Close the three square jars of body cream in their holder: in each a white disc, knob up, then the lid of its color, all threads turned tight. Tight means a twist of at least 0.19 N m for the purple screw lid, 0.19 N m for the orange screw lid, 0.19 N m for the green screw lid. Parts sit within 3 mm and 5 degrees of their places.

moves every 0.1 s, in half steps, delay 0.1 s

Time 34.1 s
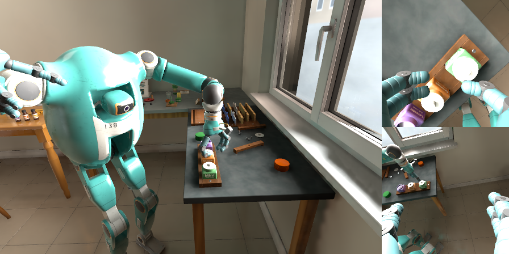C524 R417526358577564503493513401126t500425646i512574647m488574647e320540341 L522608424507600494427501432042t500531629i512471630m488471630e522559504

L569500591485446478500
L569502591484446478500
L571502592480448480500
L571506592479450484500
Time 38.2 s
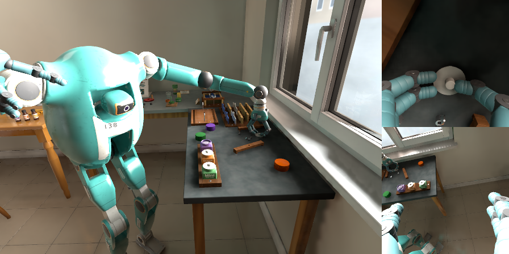C524 R417526358576564503493513401126t500425646i512574647m488574647e320540341 L587631497503600496564495423024t500522629i512481631m488481631e517558527

L496450498501496498500
L473430486502482501500t500497499i500503500m500503500
L447428470502466501500
L424444454502450501500i500503500e483480545
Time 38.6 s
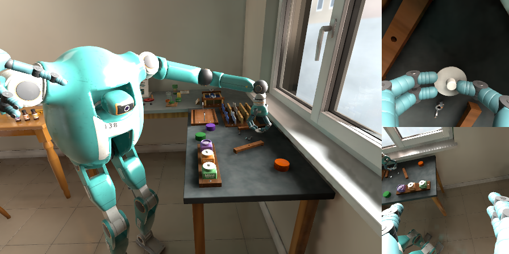C524 R417526358577564503493513401126t500425646i512574647m488574647e320540341 L583620495504600497571495430023t500522629i512482631m488482631e516552535

L408464446501438503500t500496499i500504499m500503499e483494534
L403476442501432503500
L403480442502432501500
L401484441502432501500
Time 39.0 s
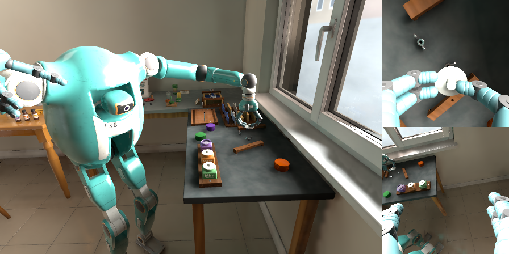C524 R417526358577564503493513401126t500425646i512574647m488574647e320540342 L563612483505600500595496469022t500522629i512482631m488482631e512551541

L401486441499432502500
L402490440497430501500
L404492440498430499500e502542475
L406494441498432499500e507532468
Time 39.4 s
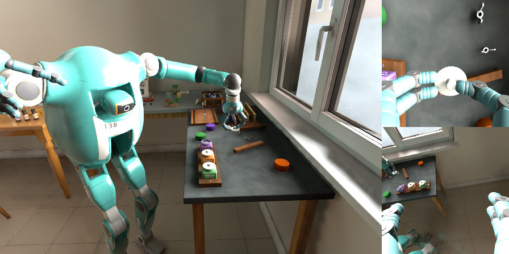C524 R417526358577564503493513401126t500425646i512574647m488574647e320540341 L542609470505600502598495519022t500521629i512482631m488482631e512557538

L410494445498438499500e516506468
L429494458498450499500e517490470
L449500471499464502500e514492478
L476500485499480502500e507494488
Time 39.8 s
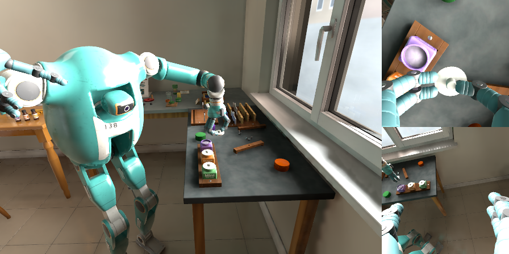C524 R417526358577564503493513401126t500425646i512574647m488574647e320539341 L524608460505600503582494557022t500521629i512482631m488482631e516557532

L493502495499494502500
Lt500497499m500504498
L500500500
L496500500
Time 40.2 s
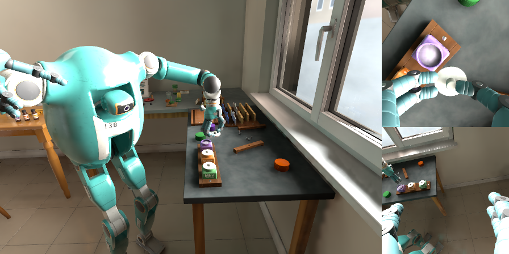C524 R417526358577564503493513401126t500425646i512574647m488574647e320540342 L522608459504600503579495561022t500522629i512482631m488482631e516557531

L474508500
L452518501
L448530499
L459538499
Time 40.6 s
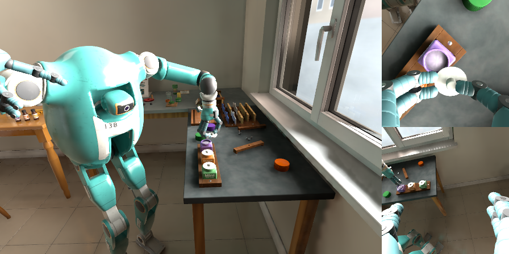C524 R417526358577564503493513401126t500425646i512574647m488574647e320540342 L515611459504600503579495561022t500522629i512482631m488482631e514560531

L477534498
L493524501
L500514500
L500510500
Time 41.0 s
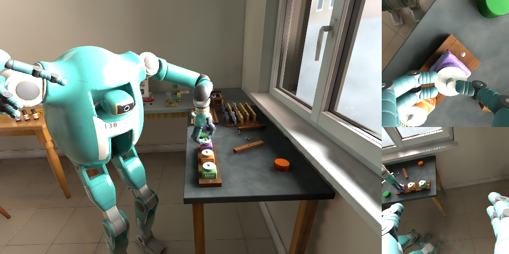C524 R417526358577564503493513401126t500425646i512574647m488574647e320540342 L511617459504600503579495561022t500522629i512482631m488482631e513563531

hold
hold
hold
Lt500499500i500502500m500502499
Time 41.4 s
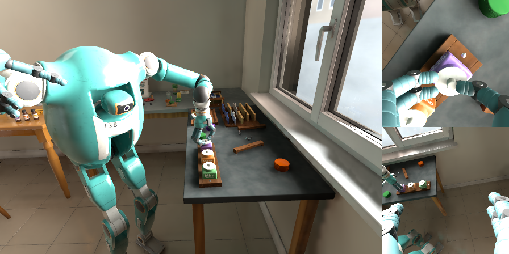C524 R417526358577564503493513401126t500425646i512574647m488574647e320540342 L511618458504600503579495561022t500522629i512482631m488483631e513563531

L502502501500498500500t500499500i500500501m500500501
Lt500501500i500498500m500498500
L500502500500498500500t500503500i500497500m500497500
L500498500t500504500i500495500m500495500
